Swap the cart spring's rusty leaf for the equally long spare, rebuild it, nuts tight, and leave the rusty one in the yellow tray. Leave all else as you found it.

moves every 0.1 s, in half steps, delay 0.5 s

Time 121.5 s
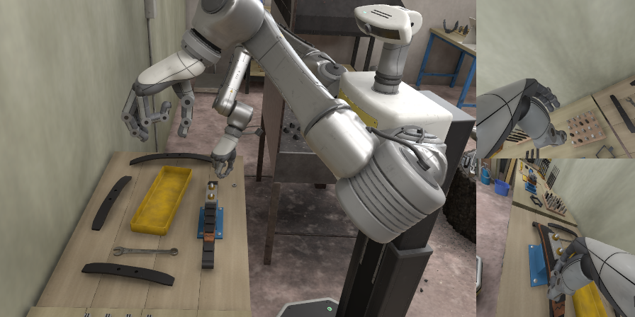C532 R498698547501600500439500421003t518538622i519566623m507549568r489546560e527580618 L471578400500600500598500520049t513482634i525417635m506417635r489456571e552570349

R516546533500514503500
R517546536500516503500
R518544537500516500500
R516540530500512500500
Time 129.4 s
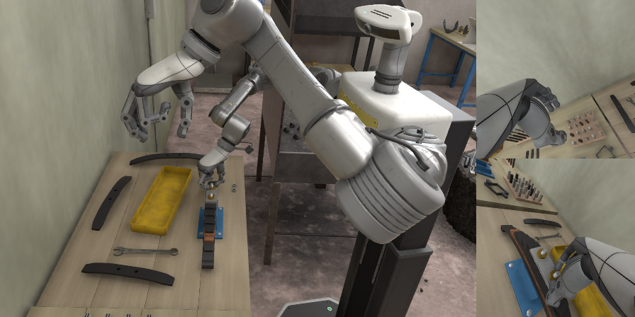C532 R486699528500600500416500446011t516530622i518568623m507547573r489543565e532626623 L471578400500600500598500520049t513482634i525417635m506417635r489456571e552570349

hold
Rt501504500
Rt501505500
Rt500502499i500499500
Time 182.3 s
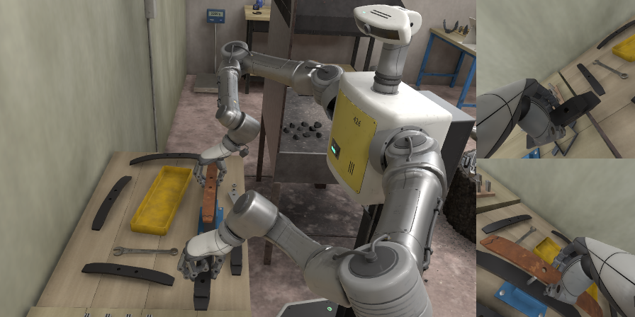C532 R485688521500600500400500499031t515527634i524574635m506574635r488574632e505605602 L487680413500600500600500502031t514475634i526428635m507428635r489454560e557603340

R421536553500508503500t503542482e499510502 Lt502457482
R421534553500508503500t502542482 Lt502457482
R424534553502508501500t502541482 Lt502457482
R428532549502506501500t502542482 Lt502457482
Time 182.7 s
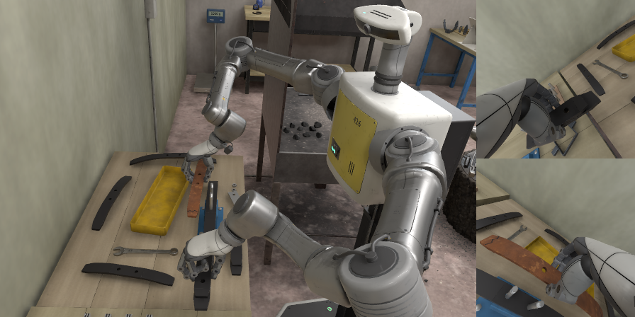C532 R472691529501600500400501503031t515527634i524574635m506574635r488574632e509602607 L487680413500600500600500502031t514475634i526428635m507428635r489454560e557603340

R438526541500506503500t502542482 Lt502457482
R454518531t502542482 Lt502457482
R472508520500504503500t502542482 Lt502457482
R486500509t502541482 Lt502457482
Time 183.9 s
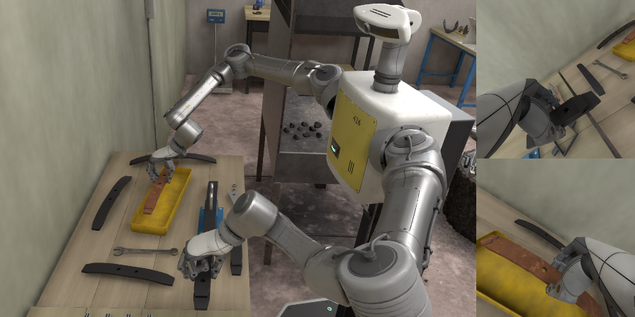C532 R438708551500600500401500514031t515527634i524574635m506574635r488574632e508609606 L487680413500600500600500502031t514475634i526428635m507428635r489454560e557603340

R504492498t501541482 Lt502457482
Rt501541482 Lt502457482
Rt501541482 Lt502457482
Rt501541482 Lt502457482
Rt501541482 Lt502457482
R504494498t501541482 Lt502457482
R506500500t501541482 Lt501457482
R507510498t501541482 Lt501457482
R508522497500498500500t500541482 Lt501457481
R508534497t500541482 Lt501457482
R507538498t500541482 Lt501457482i496524491
R507538498t500541482 Lt501457482
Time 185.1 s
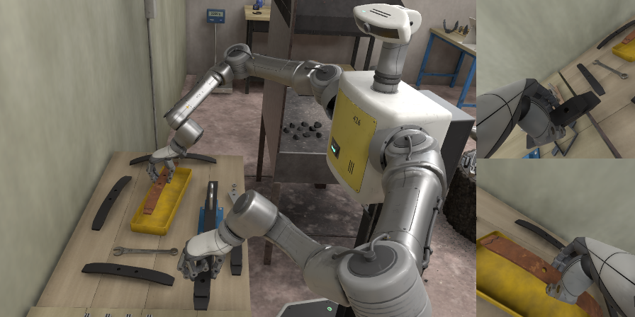C532 R438708550500600500401500514031t515527634i524574635m506574635r488574632e508609606 L487680413500600500600500502031t514475634i526428635m507428635r489454560e557603340

R504530501t500541482 Lt501457482
R504522498t500541483 Lt501457482
R503512500t500541483i498476492 Lt501457482
R504508498t499532489i499482495m500490497r500494498 Lt501457482
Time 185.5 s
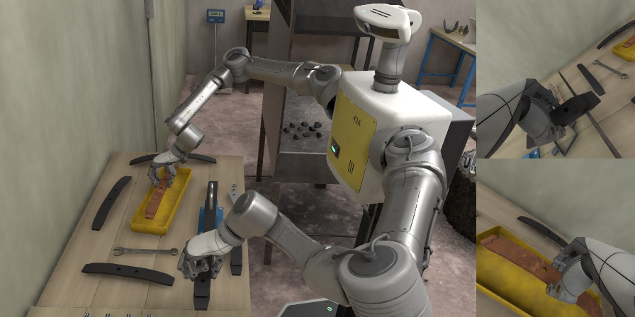C532 R439714550500600500401500513031t515527634i524574635m506574635r488574632e507612605 L487680413500600500600500502031t514475634i526428635m507428635r489454560e557603340

R503502500t499511498i500494499m500497499r500498499 Lt501457482
Rt500499500i500501500m500501500r500501500 Lt501457482
Lt501457482
Ri500501500m500501500r500501500 Lt501457482i497523491
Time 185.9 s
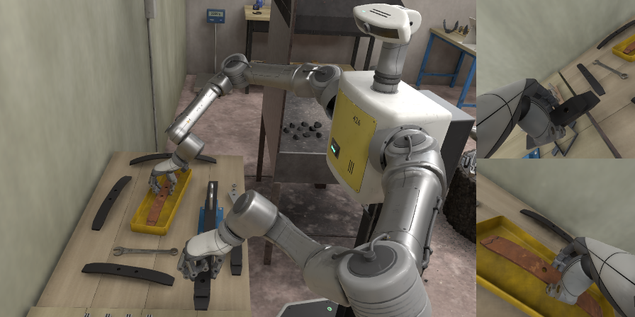C532 R440722550500600500401500513031t515527634i524574635m506574635r488574632e506618603 L487680413500600500600500502031t514475634i525428635m506428635r489454560e557603340

R503498500t500500499i500501500m500501500r500501500 Lt501457482
Rt500498500i500503500m500503500r500503500 Lt501457482
Rt499494500i500507500m500506500r500506500 Lt501457482
Rt499492500i500509500m500509500r500508500 Lt500457482
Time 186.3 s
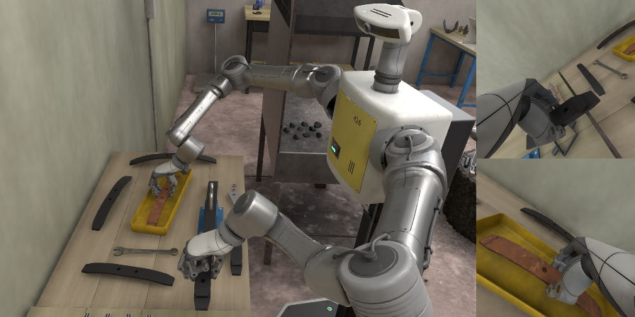C532 R440724550500600500401500513034t514525634i524575636m506575635r488575632e506619603 L487680413500600500600500502031t514475634i525428635m506428635r489454560e557603340

Rt499494500i500506500m500506500 Lt500457482
Rt500498500i500502500m500502500 Lt500457482m500521490
Lt500457482
Lt500457482
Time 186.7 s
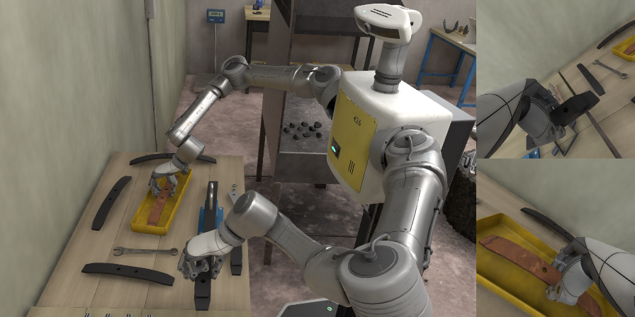C532 R440724550500600500401500513037t514523634i524577636m506577635r488576632e506619602 L487680413500600500600500502031t514475634i524428635m506428635r489454560e557603340

Lt500457482i498523492m498520491
Lt500457482
Lt500457482
Lt500457482m499521491
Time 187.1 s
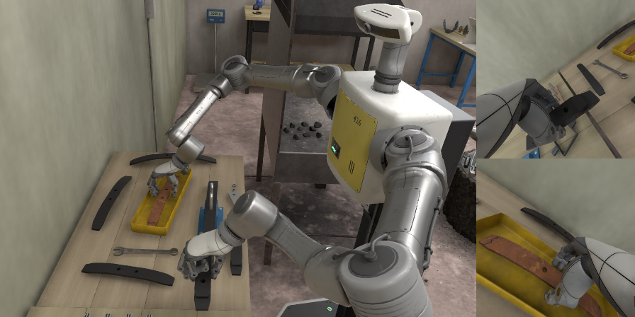C532 R440724550500600500401500513052t513517634i524585636m506585635r488584632e506619602 L487680413500600500600500502031t514475634i524428635m507428635r489454560e557603340

R503496500 Lt500457482
R503488500 Lt500457482
R503476500 Lt500457482
R500458500 Lt500457482
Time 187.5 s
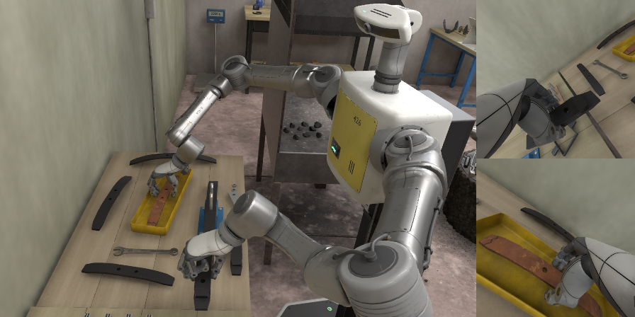C532 R440724550500600500401500513051t513517634i524584636m506584635r488584632e506619602 L487680413500600500600500502031t514475634i525428635m507428635r489454560e557603340

R496446499 Lt500457482
R480444499i501500500 Lt500457482
R461450495 Lt500457482i498523492
R439464497500498500500 Lt500457482
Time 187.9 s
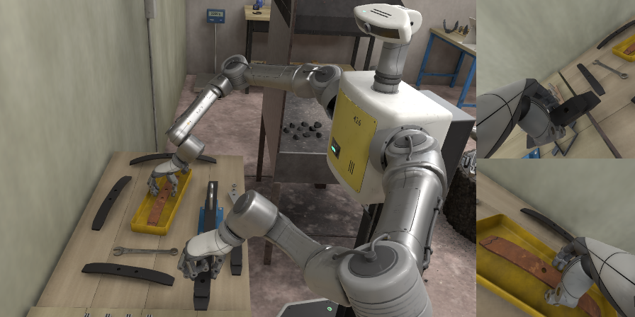C532 R440723550500600500401500513051t513517634i524584636m506584635r488584632e506619603 L487680413500600500600500502031t514475634i525428635m509428636r489454560e557603340

R420478494 Lt500457482m497521490
R409486492500498500500 Lt500457482
R402488494 Lt500457482i496522492
R402490494 Lt500457482
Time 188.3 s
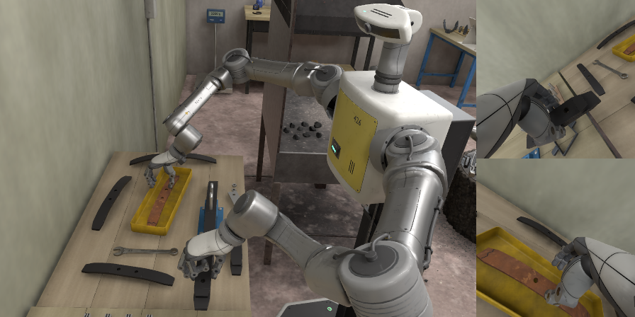C532 R436712550500600500401500513051t513517634i525584636m506584635r488584632e507613604 L487680413500600500600500502031t514475634i525428635m509428636r489454560e557603340

R405490494499498502500 Lt500457482
R416492496 Lt500457482
R430494498 Lt500457482
R454496497 Lt500457482
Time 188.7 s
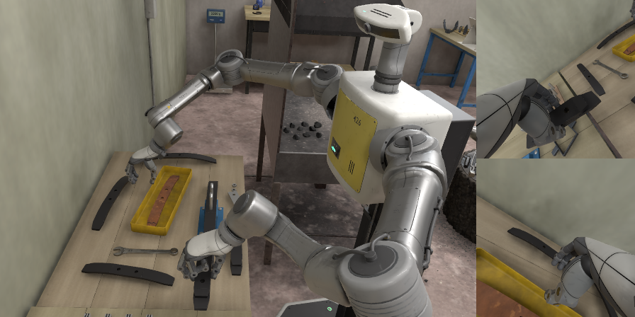C532 R418708548501600500401501512051t513517634i525584636m506584635r488584632e501612597 L487680413500600500600500502031t514475634i526428635m507428636r489454560e557603340

R473496498 Lt500457482
R490498499 Lt500457482
Lt500457482
Lt499457482
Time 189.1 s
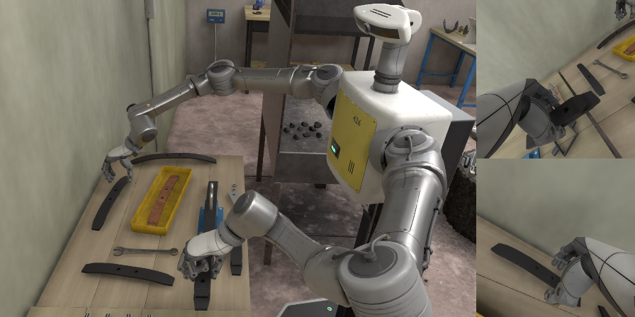C532 R398707547502600500401502511051t513517634i525584636m506584635r488584632e494618584 L487680413500600500600500502031t514475634i525428635m507428635r489454560e557603340

Lt499457482
Lt499457482
Lt499457482
Lt499457482
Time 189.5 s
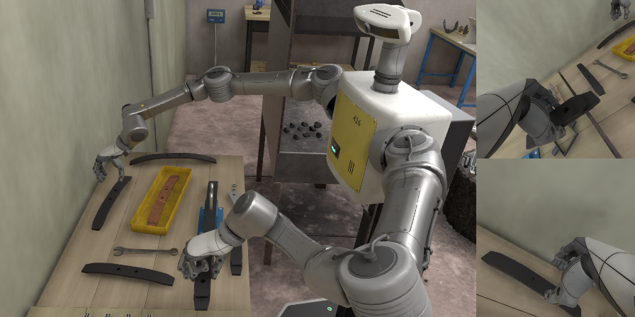C532 R392706546501600500401501511051t513517634i525584636m506584635r488584632e491621577 L487680413500600500600500502031t514475634i525428635m507428635r489454560e557603340

R503504500 Lt499457482
R502514501 Lt499457482
R502528501 Lt499457482
R502540501 Lt499457482
R500548500 Lt499457482
R503550500 Lt499457482
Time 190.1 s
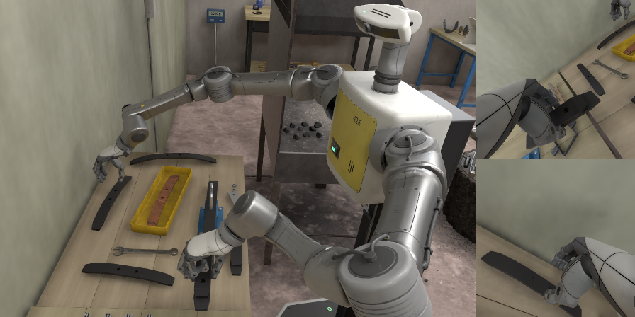C532 R392707546500600500401500511051t513517634i525584636m506584635r488584632e491621577 L487680413500600500600500502031t514475634i525428635m507428635r489454560e557603340

R503544500 Lt499457482
R504536501 Lt499457482
R504524501 Lt499457482
R506514500 Lt499457482
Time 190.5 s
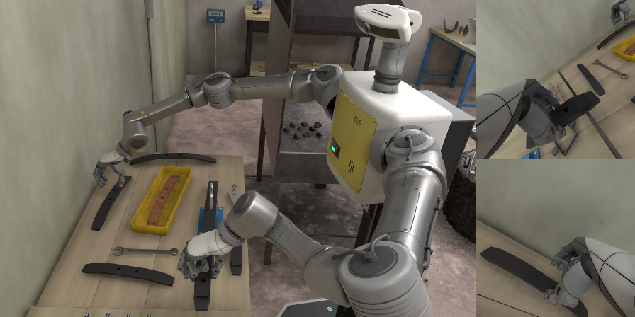C532 R392714546501600500401501511051t513517634i525584636m506584635r488584632e491626574 L487680413500600500600500502031t514475634i525428635m507428635r489454560e557603340

Lt499457482
Lt499457482
R504496498 Lt499457482
Rt500502500i500498500m500498500r500498499 Lt498457482
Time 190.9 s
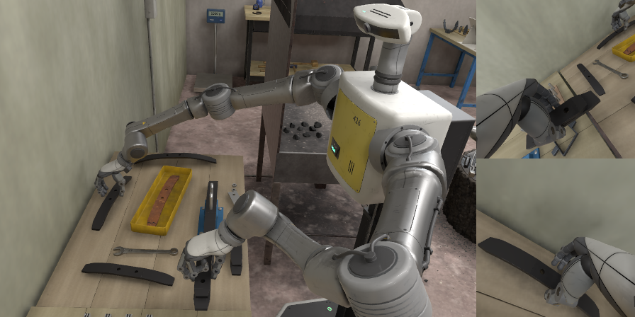C532 R391724546501600500401501511051t513517634i525584636m506584635r488584632e491634569 L487680413500600500600500502031t514475634i525428635m507428635r489454560e557603340

Rt501505500i500495500m500495500r500494499 Lt498457482
R504496501i500494500m500495500 Lt498457482
Rt501504500i500494500m500495500r500495500 Lt498457482
Rt501503500i500494500m500495500r500496500 Lt498457482
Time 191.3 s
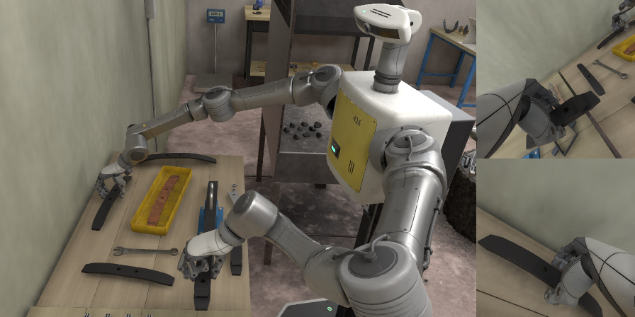C532 R391725546501600500401501511051t513517634i525584636m506584635r488584632e491636567 L487680413500600500600500502031t514475634i525428635m507428635r489454560e557603340

Rt500503500i500494500m500495500r500496500 Lt498457482
Rt501503500i500494500m500495500r500496500 Lt498457482
Rt500499500i500499500m500495500r500496500 Lt498457482
Rt500507499i499495499m500498499r500494500 Lt498457482
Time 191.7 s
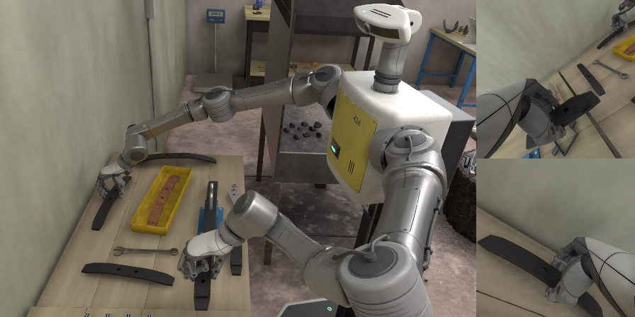C532 R391725546501600500401501511042t514521634i525579636m506579635r488579631e491636567 L487680413500600500600500502031t514475634i525428635m507428635r489454560e557603340

Rt502525494i498486496m500494498 Lt498457482
Rt505541485i497478492m500490495r500496499 Lt498457482
Rt505544482i497476491m500488495r500494498 Lt498457482
Rt505545482i498475491m499487495r500493498 Lt498457482
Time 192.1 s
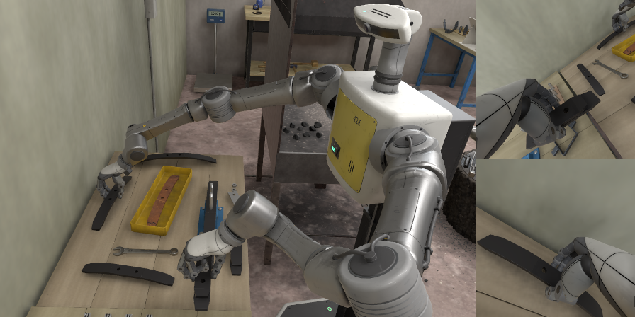C532 R391725546500600500401500511035t514523634i525574636m506574636r488574631e491636567 L487680413500600500600500502031t514475634i525428635m507428635r489454560e557603340

Rt505544482i498474490 Lt498457482
Rt505544482 Lt498457482
Rt505544481 Lt498457482
Rt505544481 Lt498457482
Rt505544481 Lt498457482
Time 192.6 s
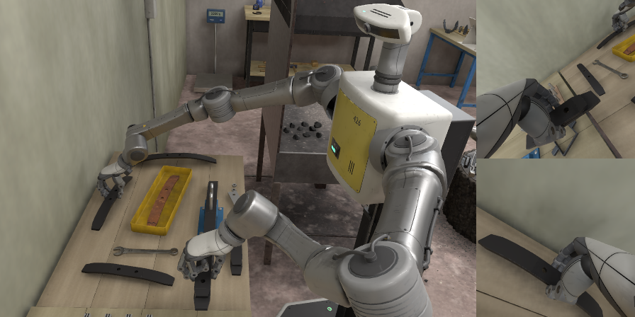C532 R391725546500600500401501511031t514525634i524572635m507573635r488572631e491636567 L487680413500600500600500502031t514475634i525428635m507428635r489454560e557603340

Rt505543482 Lt498457482
R507494501t505543482 Lt497457482
Rt504543482 Lt497457482
Rt504543482 Lt497457482
R506494500t504543482 Lt497457482
Rt504543482 Lt497457482
Rt504543482 Lt497457482
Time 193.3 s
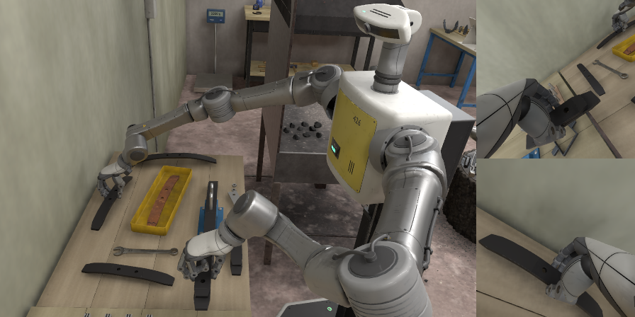C532 R391725546501600500401501511031t514525634i524572635m506573635r488572631e491636567 L487680413500600500600500502031t514475634i525428635m507428635r489454560e557603340

Rt504543482 Lt497457482
Rt504543482 Lt497457482
R506490500t504543482 Lt497457482m499522490
R506480500t504543482 Lt497457482
R506462500t504543482 Lt497457482
R507440498t504544482 Lt497457482
R515426498t504544482 Lt497457482
R528424492502498501500t503544482 Lt497457482
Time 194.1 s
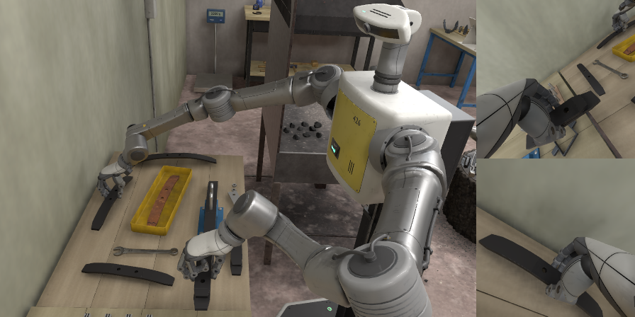C532 R392725547501600500401501511031t514525634i524572635m506573635r488572631e491636568 L487680413500600500600500502031t514475634i525428635m507428635r489454560e557603340

R549436487t503544482 Lt497457482
R570450481500498500500t503544482 Lt497457482
R585458476498496499500t503544482i498475491 Lt497457482
R597460471500496497500t503544482 Lt496457482
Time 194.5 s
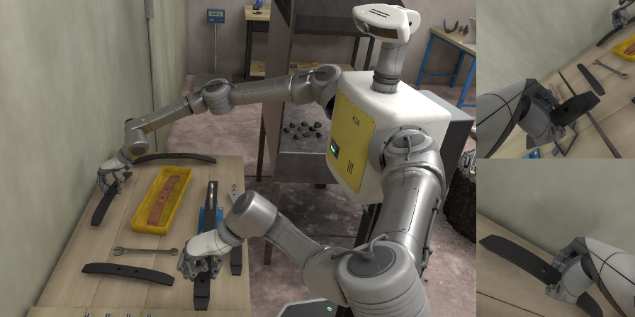C532 R392718546500600500401500511031t514525634i524572635m506573635r488572631e491631572 L487680413500600500600500502031t514475634i525428635m506428635r489454560e557603340

R604464472500496497500t503544482 Lt496457482
R606464470500496497500t503544482 Lt496457482
R604464469500496497500t503544482 Lt496457482
R604464469500496497500t503544482 Lt496457482
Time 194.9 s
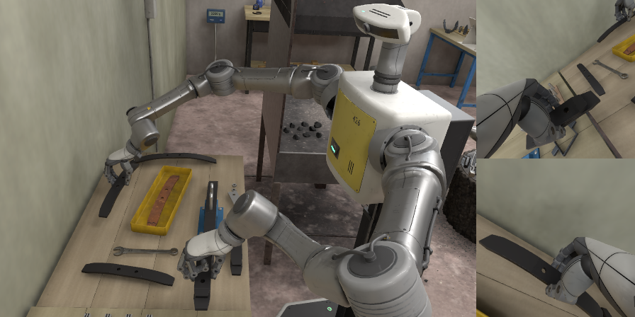C532 R403707544499600500400499509031t514525634i524572635m506572635r488572631e493617583 L487680413500600500600500502031t514475634i525428635m506428635r489454560e557603340

R604466469501496498500t503544482 Lt496457482
R604466469501496498500t503544482m500487496e511478515 Lt496457482
R606466470500496497500t503544482e511478512 Lt496457482
R604466472500496497500t503544482r501492497e511482512 Lt496457482
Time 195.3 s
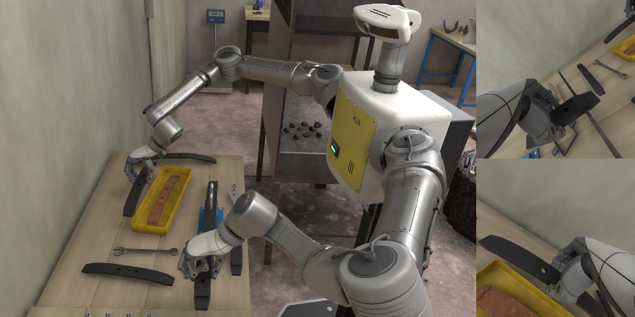C532 R424701538499600500400499507031t514525634i526572636m506573635r488572631e499608595 L487680413500600500600500502031t514475634i525428635m506428635r489454560e557603340

R604466469500496497500t503543482m500487495e506490505 Lt496457482
R603464470501496498500t503544482e503488503 Lt496457482
R603468470501496498500t503544482r500493498e498490499 Lt496457482
R597468471500496497500t503544482e494492492 Lt496457482
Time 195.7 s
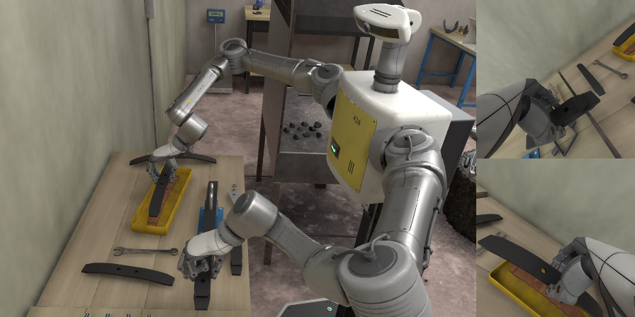C532 R446695532499600500400499504031t514525634i526572636m506573636r488573631e503602601 L487680413500600500600500502031t514475634i525428635m506428635r489454560e557603340

R586474474500496497500t503544482e491498489 Lt496457482
R571484480t503544482e488504487 Lt496457482
R553496485501498498500t503544482e486510485 Lt496457482
R533510492t503544482e488516487 Lt495457482
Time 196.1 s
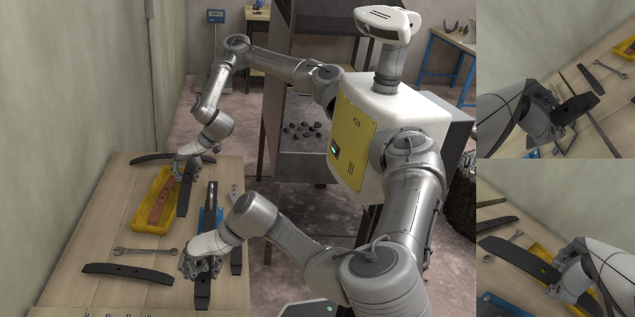C532 R468688526499600500400499501031t514525634i526572636m507573636r489573631e506599603 L487681413500600500600500502031t514475634i525428635m506428635r489454560e557604340

R517516496t503544482e489522488 Lt495457482
R508516497t503544482e492518493 Lt495457482
R504508501t503544482e495508496 Lt495457482
R504500501t503544482e497500497 Lt495457482
